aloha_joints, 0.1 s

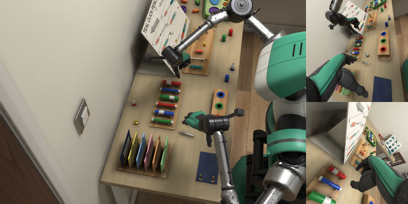R joints 141 31 -127 93 101 -106 136, 537 -235 110, -14 0 -99, -2 -100 0, 22, tips 15 21 125, 15 73 126, 6 43 74, -10 40 66, -21 39 60. L joints 93 67 -52 138 95 -76 19, 398 109 168, 0 0 -100, -61 80 0, 96, tips 15 12 123, 21 -106 124, 4 -106 125, -12 -107 122, -28 -104 102. Torso joints 129. Base. Camera 352 859 1298, 18 -60 -78, -98 -21 -6
[1.630, 1.168, -0.903, 2.404, 1.653, -1.329, 0.326, 1.00, 0.015, 0.012, 0.123, 0.021, -0.106, 0.124, 0.004, -0.106, 0.125, -0.012, -0.107, 0.122, -0.028, -0.104, 0.102, 2.467, 0.535, -2.220, 1.620, 1.761, -1.847, 2.378, 0.23, 0.015, 0.021, 0.125, 0.015, 0.073, 0.126, 0.006, 0.043, 0.074, -0.010, 0.040, 0.066, -0.021, 0.039, 0.060, 0.129, 0.000, 0.000, 0.000]

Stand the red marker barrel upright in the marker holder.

[1.575, 1.135, -0.937, 2.423, 1.619, -1.278, 0.260, 1.00, 0.015, 0.012, 0.123, 0.021, -0.106, 0.124, 0.004, -0.106, 0.125, -0.013, -0.107, 0.122, -0.028, -0.104, 0.102, 2.407, 0.496, -2.223, 1.534, 1.734, -1.817, 2.349, 0.24, 0.015, 0.020, 0.124, 0.015, 0.072, 0.125, 0.007, 0.044, 0.074, -0.010, 0.040, 0.067, -0.021, 0.039, 0.060, 0.129, 0.000, 0.000, 0.000]
